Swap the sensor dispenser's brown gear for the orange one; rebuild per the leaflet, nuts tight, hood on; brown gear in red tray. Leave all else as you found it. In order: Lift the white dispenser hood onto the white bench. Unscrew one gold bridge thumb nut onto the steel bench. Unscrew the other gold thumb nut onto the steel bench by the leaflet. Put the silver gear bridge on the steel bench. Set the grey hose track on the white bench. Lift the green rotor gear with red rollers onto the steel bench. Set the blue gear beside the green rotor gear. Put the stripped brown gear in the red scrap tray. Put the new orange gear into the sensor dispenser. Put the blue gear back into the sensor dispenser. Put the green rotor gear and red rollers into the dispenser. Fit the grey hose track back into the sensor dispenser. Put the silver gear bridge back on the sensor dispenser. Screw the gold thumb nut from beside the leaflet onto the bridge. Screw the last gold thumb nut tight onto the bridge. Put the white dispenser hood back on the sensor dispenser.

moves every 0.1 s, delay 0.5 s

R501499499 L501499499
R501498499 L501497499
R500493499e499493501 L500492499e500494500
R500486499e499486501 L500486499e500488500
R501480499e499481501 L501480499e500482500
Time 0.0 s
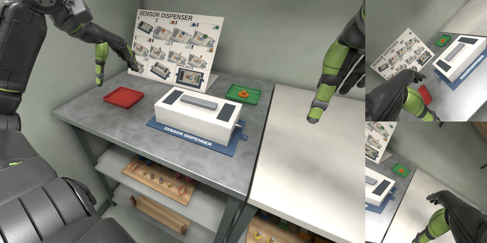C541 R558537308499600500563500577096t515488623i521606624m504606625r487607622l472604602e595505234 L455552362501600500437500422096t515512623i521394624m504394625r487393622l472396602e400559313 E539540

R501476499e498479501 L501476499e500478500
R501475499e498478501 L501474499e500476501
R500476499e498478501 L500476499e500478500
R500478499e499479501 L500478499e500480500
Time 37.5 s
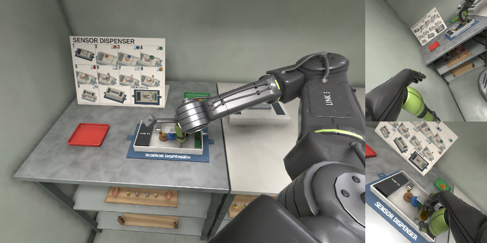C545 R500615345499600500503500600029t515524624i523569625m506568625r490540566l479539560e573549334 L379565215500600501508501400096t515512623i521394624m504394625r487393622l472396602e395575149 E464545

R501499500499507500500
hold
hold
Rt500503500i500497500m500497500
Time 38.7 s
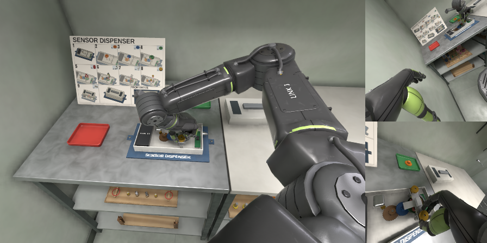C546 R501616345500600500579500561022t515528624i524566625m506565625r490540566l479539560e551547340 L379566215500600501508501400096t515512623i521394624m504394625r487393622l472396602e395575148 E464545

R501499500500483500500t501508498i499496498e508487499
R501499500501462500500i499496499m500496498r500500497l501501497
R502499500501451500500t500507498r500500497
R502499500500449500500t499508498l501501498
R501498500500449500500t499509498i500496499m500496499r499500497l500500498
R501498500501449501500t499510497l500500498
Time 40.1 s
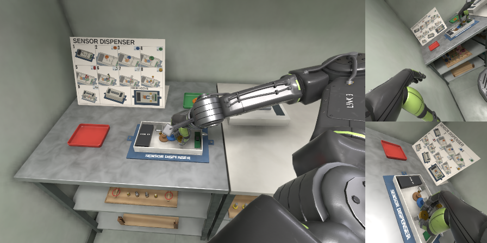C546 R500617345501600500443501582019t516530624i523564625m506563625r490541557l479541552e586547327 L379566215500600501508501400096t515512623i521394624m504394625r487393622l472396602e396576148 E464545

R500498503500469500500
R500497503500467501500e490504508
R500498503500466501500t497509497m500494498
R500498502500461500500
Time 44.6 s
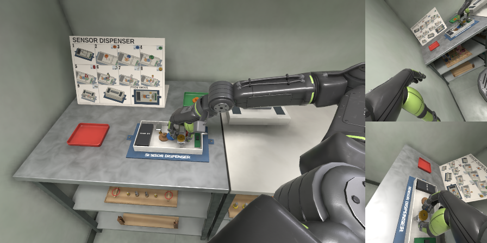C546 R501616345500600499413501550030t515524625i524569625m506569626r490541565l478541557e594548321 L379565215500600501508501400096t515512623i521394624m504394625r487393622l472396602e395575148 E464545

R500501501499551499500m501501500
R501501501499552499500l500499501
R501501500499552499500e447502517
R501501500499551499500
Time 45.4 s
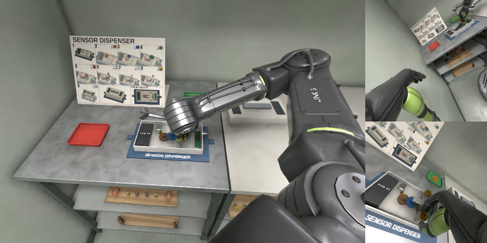C546 R501615345499600500529500596029t515524625i524568625m507569625r490541566l478539559e568548336 L379565215500600501508501400096t515512623i521394624m504394625r487393622l472396602e395575148 E464545

hold
Ri500500499e498495500
Ri500499500
R501499500
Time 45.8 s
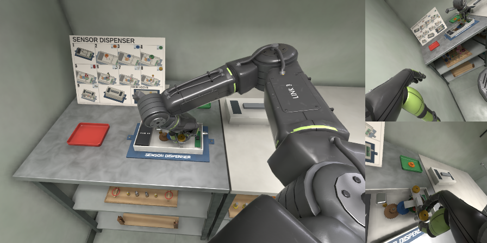C546 R501615345500600501575500566030t515524625i524569626m507569625r490541566l478539560e553547340 L379565215500600501508500400096t515512623i521394624m504394625r487393622l472396602e395574148 E464545

Rt500504500i500498500m500498500
Rt500506500i500494500m500495500
Rt500506500
Rt500505500i500494500m500495500e500497500
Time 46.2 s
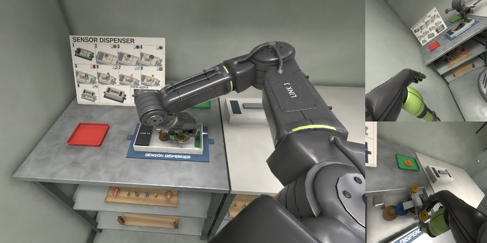C546 R501615345500600500579500561030t515524625i524570625m507569625r490541566l478539560e551546340 L379565215500600501508501400096t515512623i521394624m504394625r487393622l472396602e395574148 E464545

Rt500501500i500498500m499499500
Rt501506498i499497499m499498499l501500499
Rt501510497i499495498m499496498r500500497l501501498
Rt501513496i499493498m500494498l501500497
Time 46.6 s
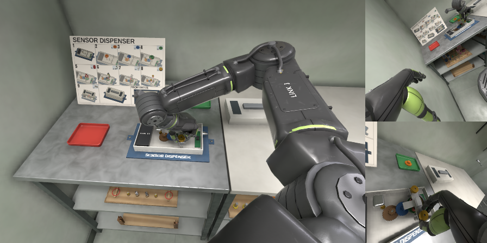C546 R501616345500600500579500561024t515527625i524567626m507567625r490541566l478539560e551546340 L379566215500600501508501400096t515512623i521394624m504394625r487393622l472396602e396575148 E464545

Rm500495498r500500497l501500497
R501499500500485500500m500495498r500500497l501500498e508491499
R502499501500464500500r500500497l501500498
R502499501501452500500r500500497l500500498
R502498500501449500500
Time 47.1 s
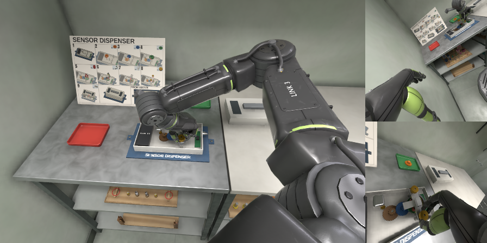C546 R501615345500600500579500561020t515529625i524564626m506564625r490541565l479539559e551545340 L379565215500600501508501400096t515512623i521394624m504394625r487393622l472396602e395575148 E464545

R501498500501448501500r500501497l500500498
R501498501501448501500
R501498501501448500500e555504474
R501498501501449500500r500501498l500501499
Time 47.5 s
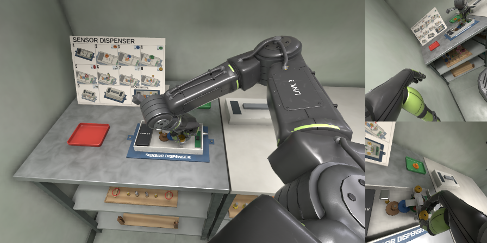C546 R501616345500600500561500579019t515530624i524563626m506564625r490540561l479539555e555543339 L379566215500600501508501400096t515512623i521394624m504394625r487393622l472396602e396575148 E464545

R501497501501453501500
R501497501500459501500e528503480
R501498501500463501500t499511497i499493498r499501499l500501499
R500497502501466501500
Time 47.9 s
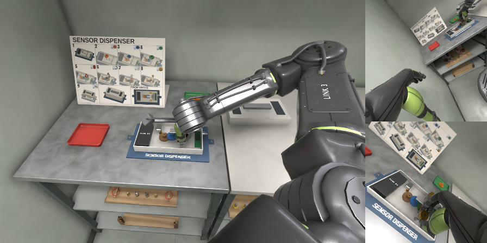C546 R501616345500600500488500599018t516530624i524563626m506563625r490541558l479539553e575544333 L379566215500600501508501400096t515512623i521394624m504394625r487393622l472396602e395575148 E464545

R500497502501468501500
R500497502500469501500
R500497502500469501500e496503504
R500497502500468500500
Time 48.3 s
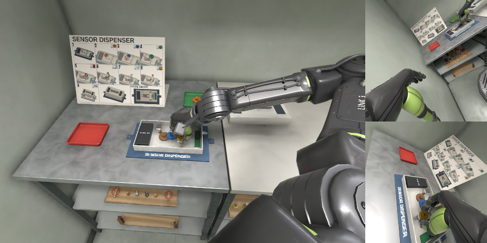C546 R501615345501600500427501568018t516531624i524564626m506564625r490542556l478540552e591546323 L379565215500600501508501400096t515512623i521394624m504394625r487393622l472396602e395574148 E464545

R500497502500466500500t497511497r500501500l500501500
R499497502500463501500
R499498502500458501500
R499498502500453500500
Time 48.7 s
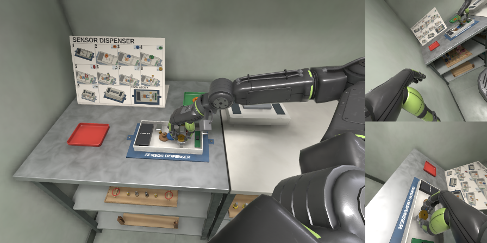C546 R501616345501600500403501525018t516530624i524564626m506564625r490542556l478541551e593546321 L379565215500600501508501400096t515512623i521394624m504394625r487393622l472396602e395575148 E464545

R499498501500451500500
R499498501500449500500t499510497i498491497m500494498e456496521
R499498501500448499500
R499498501500448499500
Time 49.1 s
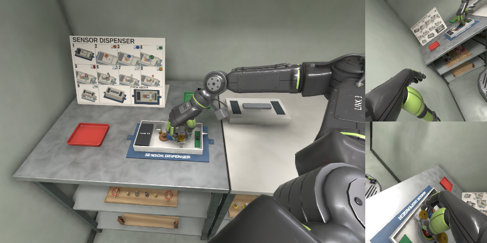C546 R501616345500600500404501473018t515531624i524564626m506564625r490543556l478542551e588547326 L379565215500600501508501400096t515512623i521394624m504394625r487393622l472396602e395575148 E464545

R499498500500449499500e456500512
R499498500501449499500
R500498500501448499500e463496506
R500498500500453499500
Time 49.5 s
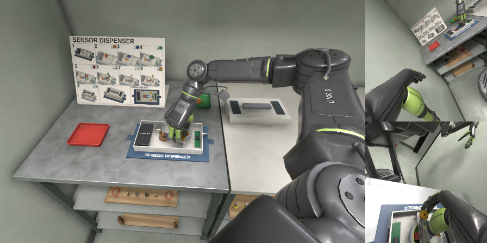C546 R501616345500600500446500416018t514531624i524564626m506564625r490543556l478542551e573547334 L379565215500600501508501400096t515512623i521394624m504394625r487393622l472396602e395575148 E464545

R500498500500463499500
R500499500500476500500e489495500
R500498500500489500500
R501498500
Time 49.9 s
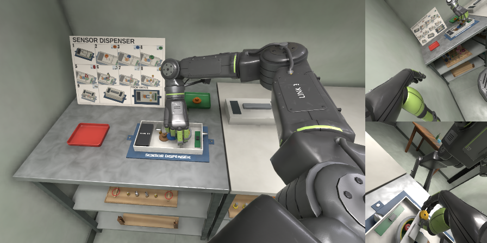C546 R501616345500600500519500402018t514531624i524564625m506564625r490543556l478542551e555546339 L379566215500600501508501400096t515512623i521394624m504394625r487393622l472396602e395575148 E464545

hold
hold
R501499500500503500500t500506499i499496499m500497499
R501499500500509500500t500501500i500499500m500499500
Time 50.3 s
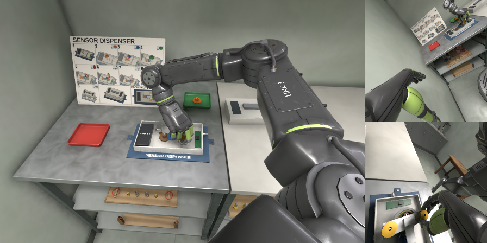C546 R501616345500600500566500425018t514531624i524563625m506564625r490543556l478542551e547545340 L379566215500600501508500400096t515512623i521394624m504394625r487393622l472396602e396575148 E464545

R500498500500526500500t500498500i500502500m500502500
R500499500500542501500t500496500i500504500m500504500e522502498
R501499500500549501500i500504500m500504500
R501499500500550500500
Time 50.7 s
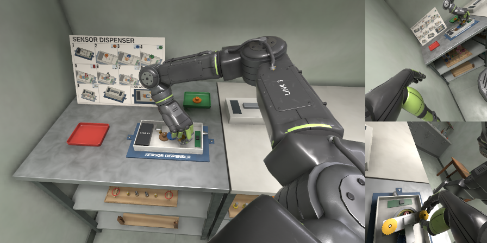C546 R501615345500600499570499429018t514530624i524563625m506564625r490543556l478542551e546544340 L379565215500600501508501400096t515512623i521394624m504394625r487393622l472396602e395574148 E464545

R502499500499551501500m500501500e538502492
R503499500499551501500t504498500
R505499500499551500500
R506500499499551500500t512496501
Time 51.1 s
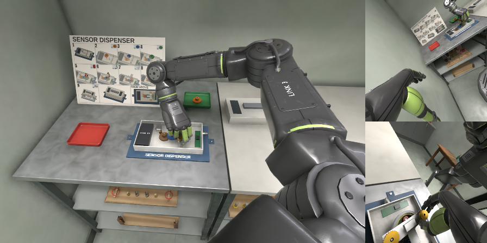C546 R501615346501600500548499412022t514529624i524566626m506567626r490543556l478542551e551545340 L379565215500600501508501400096t515512623i521394624m504394625r487393622l472396602e395574148 E464545

R503499500500551502500e542498479
R501499500500549501500t501500500r500499502l500499501
R501498499500545501500t499500500r500500504l501498504
R500499499500541501500l501498504
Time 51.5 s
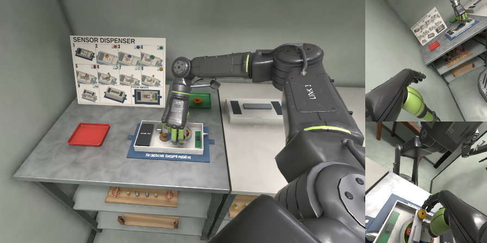C546 R500615346500600500475500403027t506527623i524569626m506570626r490543556l478542551e567546337 L379566215500600501508501400096t515512623i521394624m504394625r487393622l472396602e396575148 E464545

R500499499500538501500t499500500r500500503l500500503
R500499498499535501500r500498505l500500503
R500499498499533501500r500498504
R500500499499532500500r500500502
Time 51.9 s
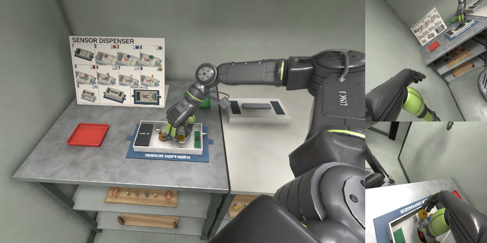C546 R500616346501600500410501455030t516524624i524569626m506569626r490543556l478542551e584546328 L379565215500600501508501400096t515512623i521394624m504394625r487393622l472396602e395575148 E464545

R500500499499534500500r500500502l501500501
R500500500500535500500l501500501
R500500500500537500500
R500500501500540500500r500499501l500499501
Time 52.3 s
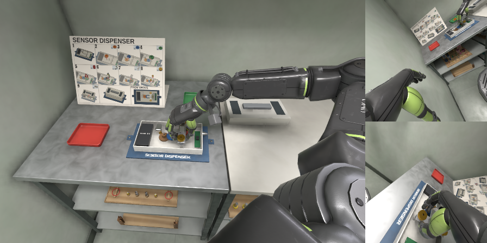C546 R501615346500600500400500506030t515524624i524569626m506569626r490543561l478540555e593547322 L379566215500600501508501400096t515512623i521394624m504394625r487393622l472396602e395575148 E464545

R499500501499544500500
R499500500499547500500
R500500501500550500500l501500501
R500501501499552499500
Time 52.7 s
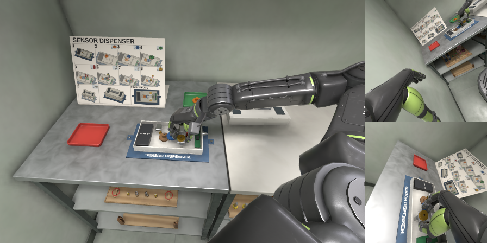C546 R501616345500600500419500559030t515524624i524569626m506569626r490541565l478540558e593548321 L379565215500600501508501400096t515512623i521394624m504394625r487393622l472396602e395575148 E464545

R500501500499552499500
R501501500499551499500e451503516
R501501500499548499500i499501500e457498511
R501500500499540499500e466491507 Le500500500
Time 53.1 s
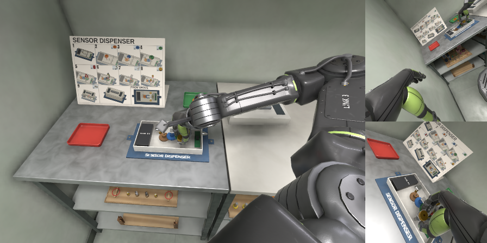C545 R500615345499600500471500596030t515524624i524569626m506569625r490540566l478539559e582548330 L379565215500600501508501400096t515512623i521394624m504394625r487393622l472396602e395575148 E464545

R501499500499528499500i500502500e476489503
R501499500499515499500
hold
hold
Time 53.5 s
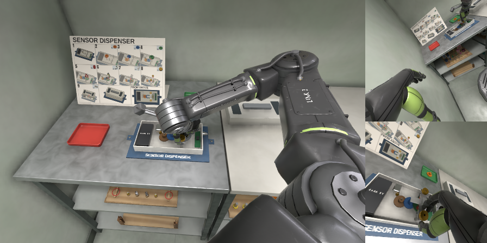C546 R501616345499600501545500589029t515524624i524568626m506569626r490540566l479539560e562550338 L379566215500600501508501400096t515512623i521394624m504394625r487393622l472396602e396575148 E464545

hold
hold
Ri500498500m500498500
Rt500504500i500495500m500495500
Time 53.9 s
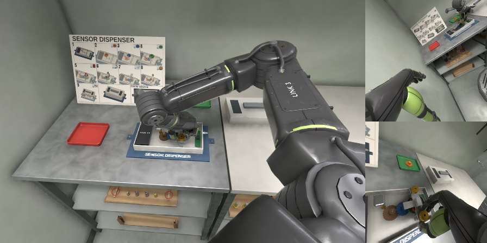C546 R501615345500600501578499562030t515524624i524569626m506569626r490540566l479539560e551546340 L379565215500600500508500400096t515512623i521394624m504394625r487393622l472396602e395574148 E464545

R501499500i500495500m500494500e500495500
Rt500504500i500494500m500494500e500494500
Rt500503501i500494500m500494500
Rt500499500i500499499m500499499
Rt500504499i499498499m500497498r500500499l500500499
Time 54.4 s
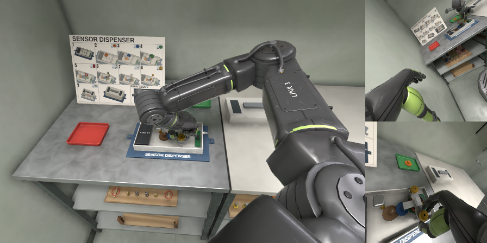C546 R501614345501600500579499561029t515524624i524568626m506568626r490540566l479539560e551546340 L379564215500600501508501400096t515512623i521394624m504394625r487393622l472396602e395574148 E464545

Rt501509497i499496498m500496497r500500497l500500497
Rt501511497i499494499m500494498
R501499500500487500500i499494498r500500497l501500497e507493499
R501499501500466500500m500494498r500500497
R501498500501453501500m500494498l501501498
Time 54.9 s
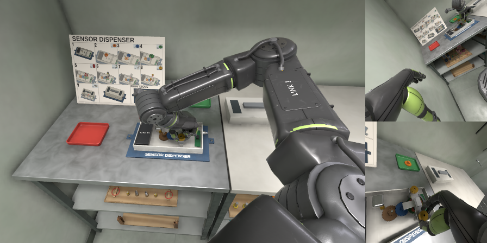C546 R501614345500600500579499561021t515527625i524564626m506563626r490540566l479539560e551544340 L379564215500600501508501400096t515512623i521394624m504394625r487393622l472396602e395574148 E464545

R501498500501449501500r500500497l500501498
R501498500501449500500i499494499l500500498
R501498500501449500500r500501497l500500498
R500498500501449500500e554505475
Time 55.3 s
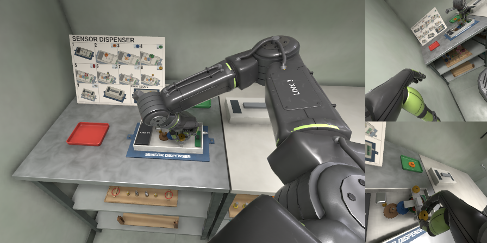C546 R501614345501600500569500572019t515529624i524563625m506563625r490540563l479539556e552543340 L379564215500600501508501400096t515512623i521394624m504394625r487393622l472396602e395574148 E464545

R501498500501450500500
R501497500500454501500t499511497r500501498l500501499
R501497500500459501500
R501498500500462501500e517501485
